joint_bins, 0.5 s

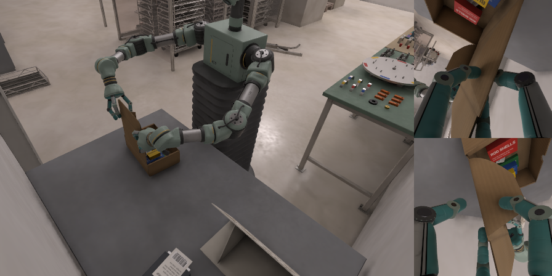R joints 75 37 -76 74 -93 74 69, 618 -119 209, 12 65 -75, -52 68 51, 58, tips 0 -37 147, 33 16 146, -32 19 146. L joints 69 29 -65 59 -88 83 52, 629 84 204, 2 -80 -60, 53 52 -67, 9, tips 0 13 144, 12 -5 145, -10 -5 143. Torso joints 436. Base. Camera 964 887 976, -50 -55 -67, -77 64 5

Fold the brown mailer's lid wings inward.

121 119 136 111 144 132 106 51 128 135 127 121 123 127 134 124 127 128 128 128 129 128 128 128 0 128 124 126 124 130 125 132 130 125 128 128 128 128
